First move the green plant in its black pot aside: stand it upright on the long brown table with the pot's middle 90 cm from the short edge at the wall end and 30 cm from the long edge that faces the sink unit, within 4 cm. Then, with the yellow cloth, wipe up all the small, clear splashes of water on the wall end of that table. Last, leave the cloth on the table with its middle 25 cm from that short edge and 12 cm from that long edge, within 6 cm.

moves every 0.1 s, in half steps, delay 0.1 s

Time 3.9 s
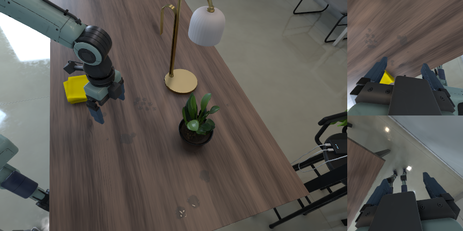C555 R414635209500600500454500411094e345553224 L461635346500600500454500411094e392549356

hold
R503492499 L503492499
R503476497e503476499 L505476498e501478498
R506456496e505452498 L506456496e504454495
R508444497499500497500e506430496 L508444497499500497500e504436495
R508450497e505428493 L506450496e504434495
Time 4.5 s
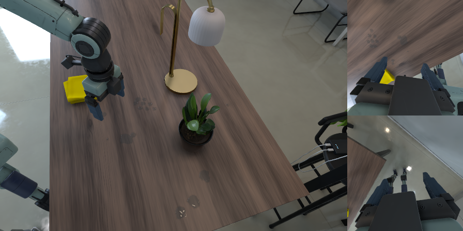C555 R415628209501600500454500411094e345549224 L462629346501600500454500411094e392545355

R500462500500500500500e506432492 L500462500500500500500e506440496
R489480504501500503500e505452493 L491480505501500503500e505456498
R489498506 L489496506
hold
hold
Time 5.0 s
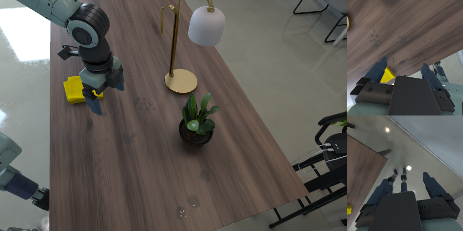C555 R415623209500600500454500411094e346536223 L462623346500600500454500411094e393533355

hold
hold
L510500493501500498460
L526506485504496491460
L544510476508492482460
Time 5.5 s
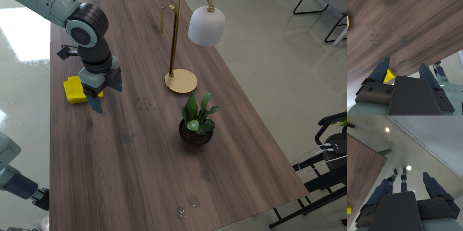C555 R415623209500600500454500411094e346536223 L463623345502600501454502411054e393534355

L566514464510488472478
L583516456513488466500
L593520452514486463500
L597524453515486461500
L597528460513488460500
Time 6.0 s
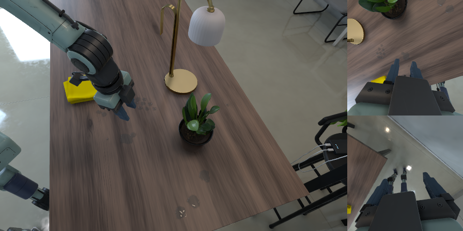C555 R415623209500600500454500411094e346536223 L479627337524597511465519408032e400536351

L596530466511492459500
L597534468510496458500
L600536472510496458500
L599538474510496458500
L597538477510496458500
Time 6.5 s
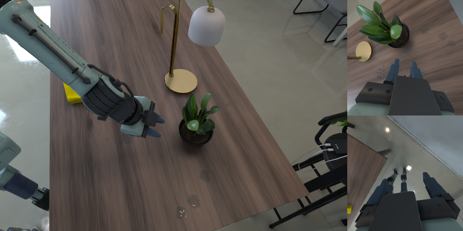C555 R414623209500600500454500411094e346536223 L504636329554581522481538409032e415544337

L589540482506496466500
L580542492505498474500
L566544505
L553542514
L530528516
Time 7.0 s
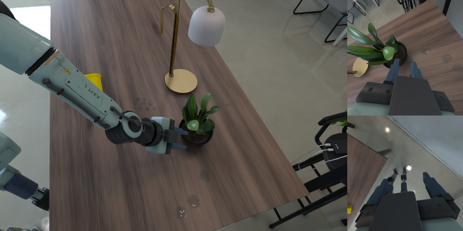C555 R414623209500600500454500411094e346536223 L521646327567569526490543411032e426556326

L514512508
hold
hold
hold
L512516503
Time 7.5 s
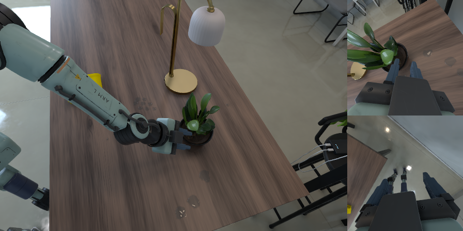C555 R414623209500600500454500411094e346536223 L523647328567569526490544411032e428558326

L522532505501498498500
L527542508
L528538506
L526532509
L526528509
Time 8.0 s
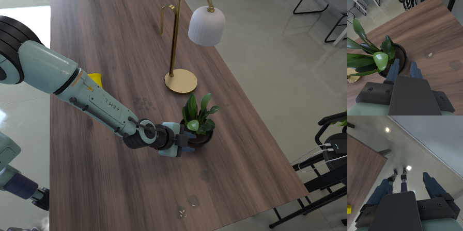C555 R414623209500600500454500411094e346536223 L528655329568569527491544411032e433566324

L525524509
L523522508
L515514505
L507506503
hold
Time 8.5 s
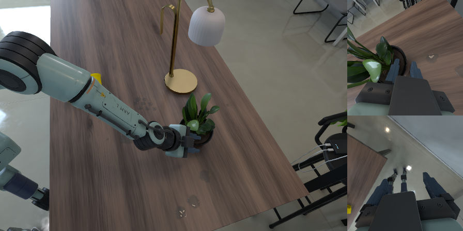C555 R415623209500600500454500411094e346536223 L533659331568569527491544411032e436572324

hold
L500500500502500501468
hold
L500500500500500500500
hold
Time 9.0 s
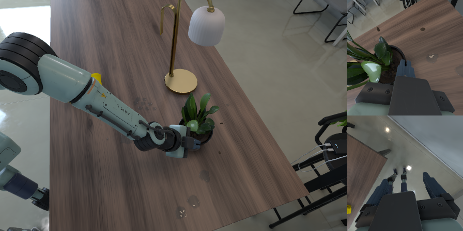C555 R415623209500600500454500411094e346537223 L533660331567569527491544411004e436572324

L497486501
L491466500
L487448501
L483442499
L485454500
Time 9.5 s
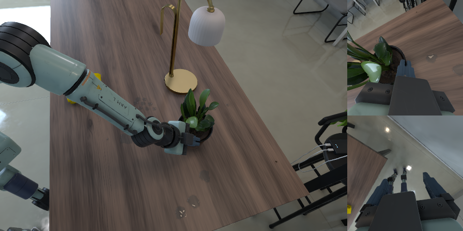C555 R415623209500600500454500411094e346536223 L530652331567569526491543410004e433566326

hold
L498490499
hold
hold
L500496500503500499500
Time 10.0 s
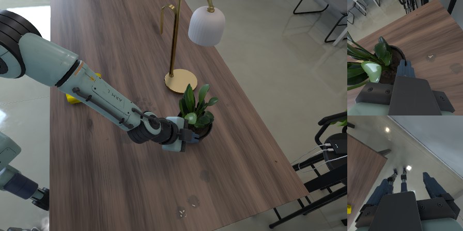C555 R415623209500600500454500411094e346536223 L530649331567569526491543410004e431563327

hold
hold
L500496500
L500496500503500499500
hold
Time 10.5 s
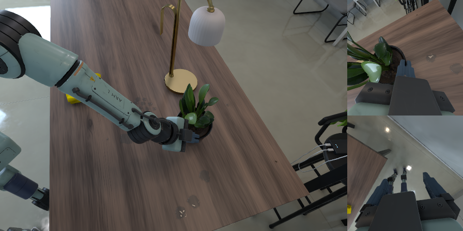C555 R415623209500600500454500411094e346536223 L530649331568569527491544411004e431563327

hold
hold
hold
hold
hold
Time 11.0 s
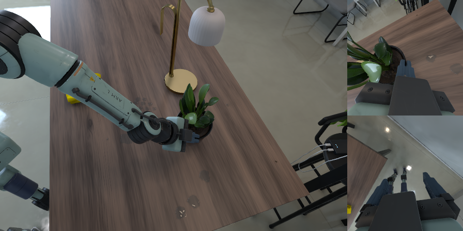C555 R415623209500600500454500411094e346536223 L530649331568569527491544411004e431563326

hold
hold
hold
hold
hold
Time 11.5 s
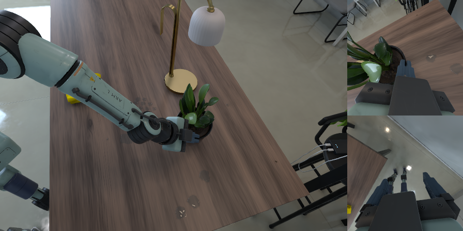C555 R415623209500600500454500411094e346536223 L530649331568569527491544411004e431563326

hold
hold
hold
hold
hold
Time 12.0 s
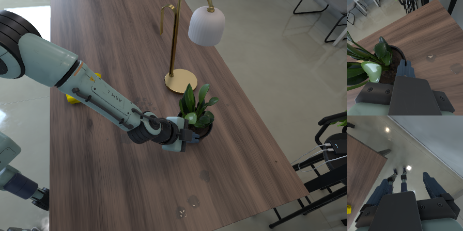C555 R415623209500600500454500411094e346536223 L530649331568569527491544411004e431563326

hold
hold
hold
hold
hold
